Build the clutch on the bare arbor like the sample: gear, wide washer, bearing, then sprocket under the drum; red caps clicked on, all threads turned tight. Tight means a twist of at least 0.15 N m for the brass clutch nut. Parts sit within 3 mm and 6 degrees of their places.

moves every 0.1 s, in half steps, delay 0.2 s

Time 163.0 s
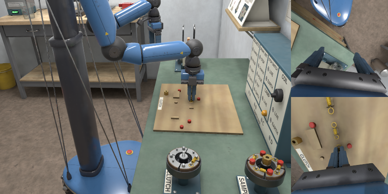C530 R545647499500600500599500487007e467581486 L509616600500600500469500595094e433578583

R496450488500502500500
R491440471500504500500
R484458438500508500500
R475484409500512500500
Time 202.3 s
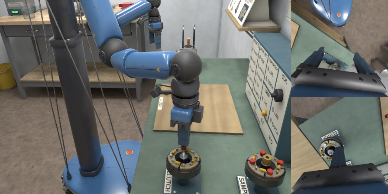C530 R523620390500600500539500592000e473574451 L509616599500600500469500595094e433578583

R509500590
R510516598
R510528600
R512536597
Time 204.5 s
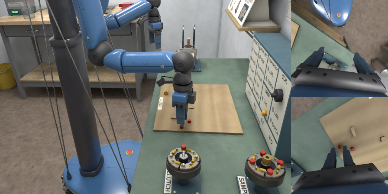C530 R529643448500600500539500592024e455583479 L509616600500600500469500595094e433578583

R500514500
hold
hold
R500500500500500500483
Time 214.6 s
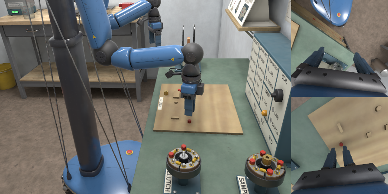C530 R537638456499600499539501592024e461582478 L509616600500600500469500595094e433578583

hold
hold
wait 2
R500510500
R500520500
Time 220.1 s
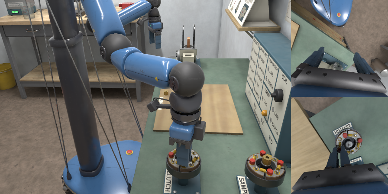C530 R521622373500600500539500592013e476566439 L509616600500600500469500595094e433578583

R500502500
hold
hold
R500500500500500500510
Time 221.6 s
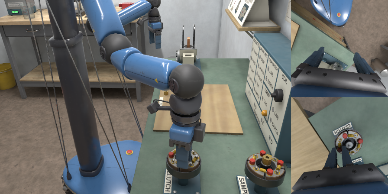C530 R521623373500600500539500592020e476567439 L509616600500600500469500595094e433578583

R500498500500500500481
hold
hold
hold
hold
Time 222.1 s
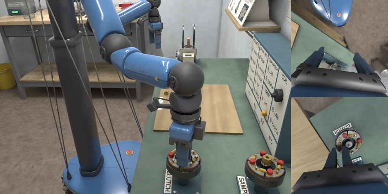C530 R521622373500600500539500592020e476567439 L509616600500600500469500595094e433578583

hold
R500500500
R500506500
R500514500
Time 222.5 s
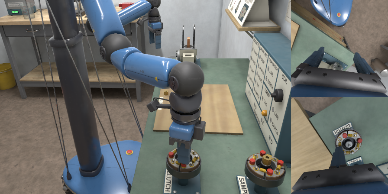C530 R521622373500600500539500592000e476567439 L509616600500600500469500595094e433578583

R500518500
R498524502
R498530502
R500534502
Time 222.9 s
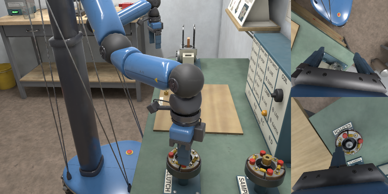C530 R521623373500600499539501592000e476566439 L509616600500600500469500595094e433578583

R500536502
hold
hold
R498524502
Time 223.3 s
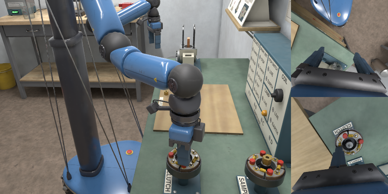C530 R521623373500600498539501592000e476566439 L508617600501600500469500595094e433578583

R498512502
R500506502
R500502502
R500500502
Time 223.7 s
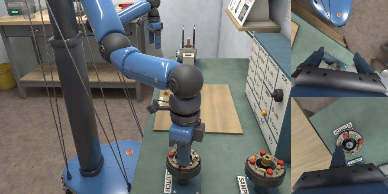C530 R521623373500600499539501592000e476567439 L509617600500600500469500595094e433578583

R500500502
R500498502
R500496502
R500484502
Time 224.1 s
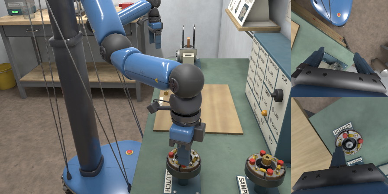C530 R521623373500600500539500592000e476567439 L509616600500600500469500595094e433578583

R501472508500496500500
R505474542500486500500
R507486578500478500524
R508502598500472500500
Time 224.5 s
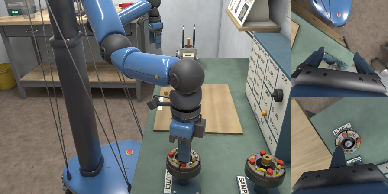C530 R521619374500600500537500593000e476567440 L509616600500600500469500595094e433578583

R511518606500468500500
R511532604502468500500
R510540602502470500500
R510544600502470500500
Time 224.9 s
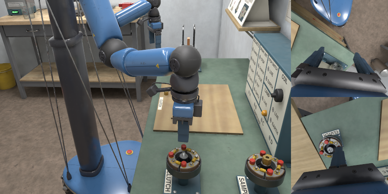C530 R523619394500600499518501598000e472575454 L509616600500600500469500595094e433578583

R508542600500470500500
R509536604500470500500
R511528606502468500500
R511518606502468500500
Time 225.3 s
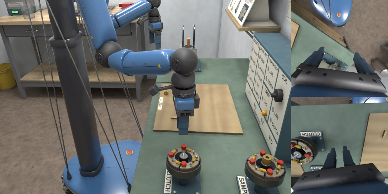C530 R525629416500600500495500600024e464580467 L509616599500600500469500595094e433578583

R511512608500468500500
R511508608500468500500
R509504608502466500500
R509502608502466500500
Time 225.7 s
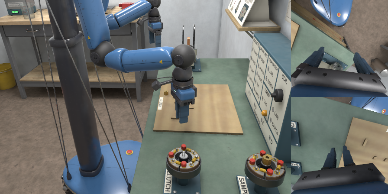C530 R527633440500600499470501595024e457582477 L509616600500600500469500595094e433578583

R512504610502468500500
R512504610502468500500
R512502610502468500500
R513502607502468500500
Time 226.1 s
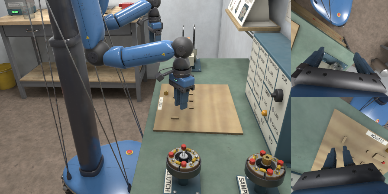C530 R530634464500600499447500585024e452583481 L509616600500600500469500595094e433578583

R513502607502468500500
R512502610502468500500
R512504610502468500500
R514502609502468500500
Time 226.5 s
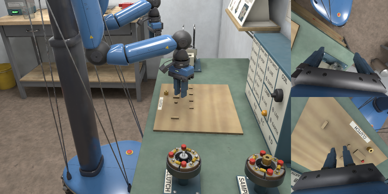C530 R532635488500600499427500569024e453583483 L509616600500600500469500595094e433578583

R513502607502468500500
R511508593502472500500
R510514573502478500500
R507518543500488500500
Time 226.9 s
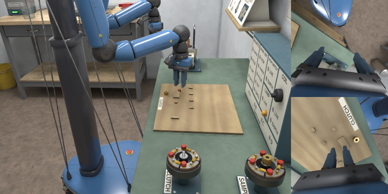C530 R534636513500600500413500549024e459582487 L509616600500600500469500595094e433578583

R503520520500494500500
hold
R500502500502500500500
hold
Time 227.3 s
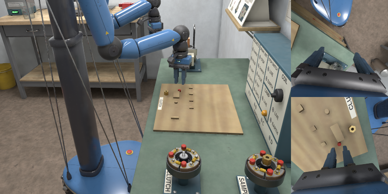C530 R535640523500600499408500538024e463581490 L509616600500600500469500595094e433578583

hold
R500500500
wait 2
R500510500
R500522500
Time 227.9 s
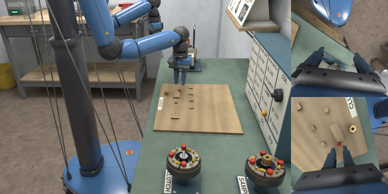C530 R535640524500600500408500538024e463581490 L509616600500600500469500595094e433578583

R500530500
R500530500
R500524500
R500514500
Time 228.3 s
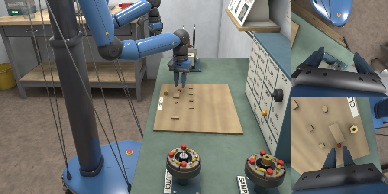C530 R535644524500600500408500538024e463581490 L509616600500600500469500595094e433578583

R500506500
hold
hold
R500498500500500500483
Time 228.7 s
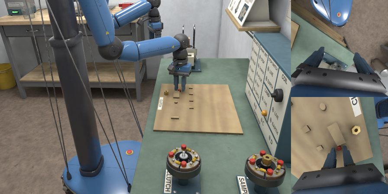C530 R535648524500600500408500538024e463581490 L509616600500600500469500595094e433578583

hold
hold
hold
hold
hold
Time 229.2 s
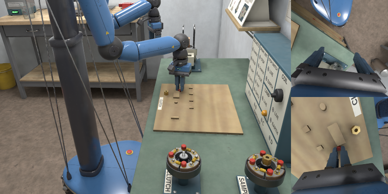C530 R535648524500600500408500538012e463581490 L509616600500600500469500595094e433578583

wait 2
R500486500
R500468498
R498448486
R497440468
R498458436
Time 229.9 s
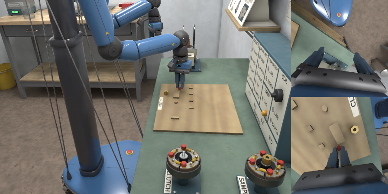C530 R535643523500600500408500538012e463581490 L509616600500600500469500595094e433578583

R497484405
R497498393
R496498391
R496498391
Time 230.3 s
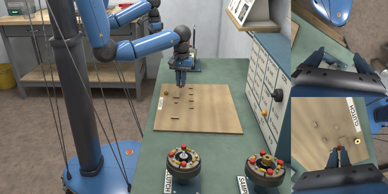C530 R535636507500600501408500538012e459582486 L509616600500600500469500595094e433578583

R496500391
R496500391
R496500391
R496500391
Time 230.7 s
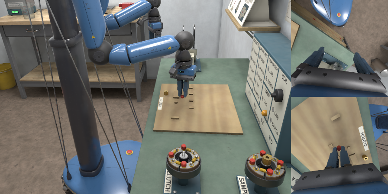C530 R534635483500600501408500538012e455583483 L509616600500600500469500595094e433578583

R498498391
R498498391
R498496389
R498490391
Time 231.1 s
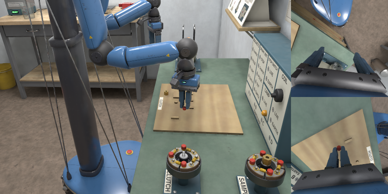C530 R533635459500600501408500538012e456583480 L509616600500600500469500595094e433578583

R497482393
R497470395
R498458399
R498450403
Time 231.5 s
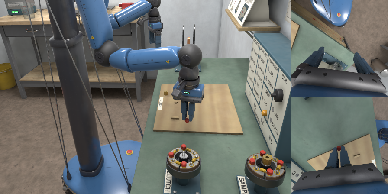C530 R533632435500600501408500538012e462581474 L509616600500600500469500595094e433578583

R497448405
R497450405
R498456403
R496472401
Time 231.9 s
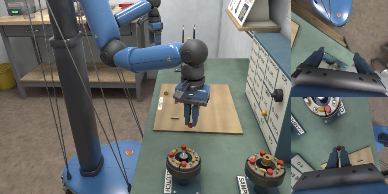C530 R532621414500600500408500538012e470578464 L509616600500600500469500595094e433578583

R496488401
R498498413
R499502431
R498504452
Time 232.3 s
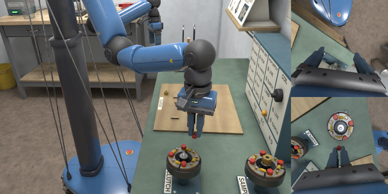C530 R531616392500600501408500538012e477572451 L509616600500600500469500595094e433578583

R497504470
R498502486
hold
hold
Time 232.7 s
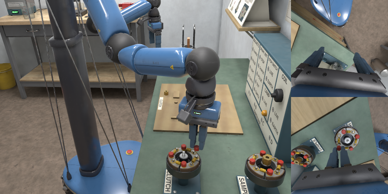C530 R531617382500600500408500538012e480567443 L509616600500600500469500595094e433578583

hold
hold
R502510502
R503522504
R500524502
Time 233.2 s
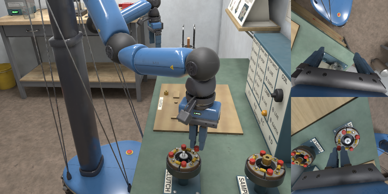C530 R531618382500600500408500538012e480567443 L509616600500600500469500595094e433578583

R498520500
R498514500
R500510500
R500506500
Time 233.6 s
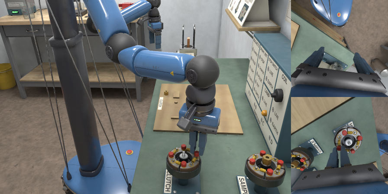C530 R531623383500600500408500538012e480567443 L509616600500600500469500595094e433578583

hold
hold
R500500500500500500510
R500500500500500500507
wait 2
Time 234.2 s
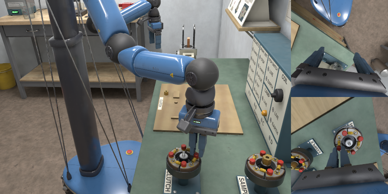C530 R531624383500600500408500538012e479568444 L509616600500600500469500595094e433578583

hold
hold
hold
hold
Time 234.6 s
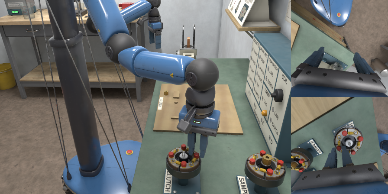C530 R531624383500600500408500538019e479568444 L509616600500600500469500595094e433578583

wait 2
R500492500
R500486498
R497490492
R494496489
hold
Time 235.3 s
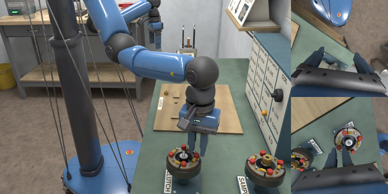C530 R531622382500600500408500538019e480568443 L509616600500600500469500595094e433578583

R497500496
R500500498500500500481
hold
hold
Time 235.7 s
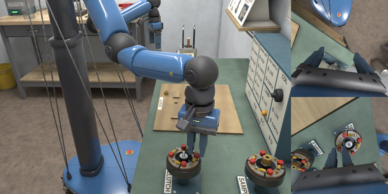C530 R530622381500600500408500538019e480567442 L509616600500600500469500595094e433578583

hold
hold
hold
hold
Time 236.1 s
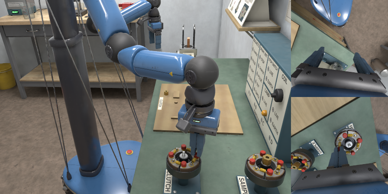C530 R530622381500600500408500538000e480567442 L509616600500600500469500595094e433578583

R500506500
R500514500
R498518500
R498522502
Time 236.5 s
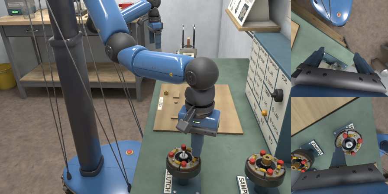C530 R530623381500600500408500538000e480567442 L509616600500600500469500595094e433578583

R498530502
R498534502
hold
hold
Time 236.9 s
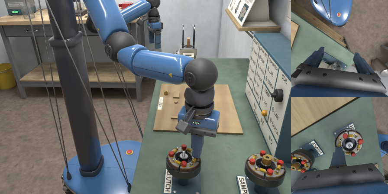C530 R531623381501600499408501538000e480567442 L508616600500600500469500595094e433578583

hold
R498522502
R498512502
R498506502
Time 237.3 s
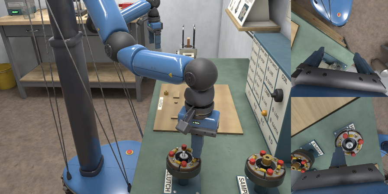C530 R531623381501600499408501538000e480567442 L508617600500600500469500595094e433578583

R498502502
R498500502
hold
R498498500
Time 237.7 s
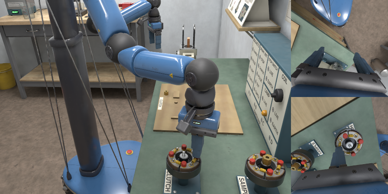C530 R531623381500600500408500538000e480567442 L509616599500600500469500595094e433578583

R498494500
R500484502
R499474508
R497474541500504500500
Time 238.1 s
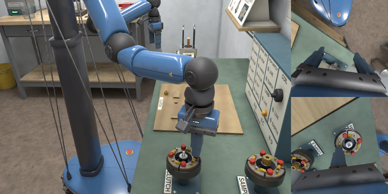C530 R530622381500600500408500538000e479567442 L509616600500600500469500595094e433578583

R494484576500506500529
R493502596500508500500
R492516603500508500500
R490530603500508500500
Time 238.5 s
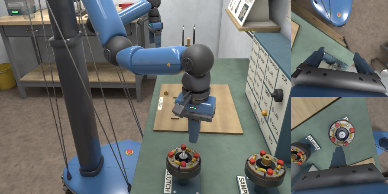C530 R529618392500600500409500541000e477571449 L509616599500600500469500595094e433578583

R492538599502508500500
R492542599502508502500
R492542599502508500500
R492536601500508500500
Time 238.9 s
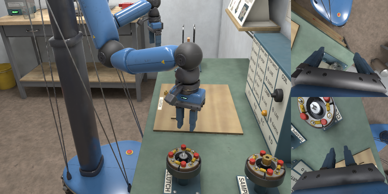C530 R528625415500600500412500547029e468579464 L509616600500600500469500595094e433578583

R490528603500508500500
R491522605502508500500
R491516605502508500500
R491508605502508500500
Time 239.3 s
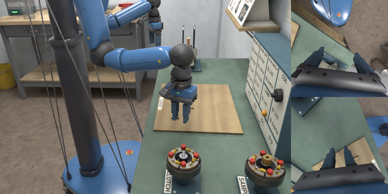C530 R525632437500600499415500552029e458582476 L509616600500600500469500595094e433578583

R491504607502508500500
R493504607500508500500
R493504607500508500500
R491504607502508500500
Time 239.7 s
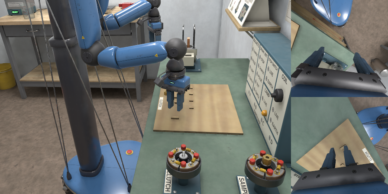C530 R523634461500600499418500558029e448583482 L509616600500600500469500595094e433578583

R491504607502508500500
R493504607502508500500
R493504607502508500500
R491504609502508502500
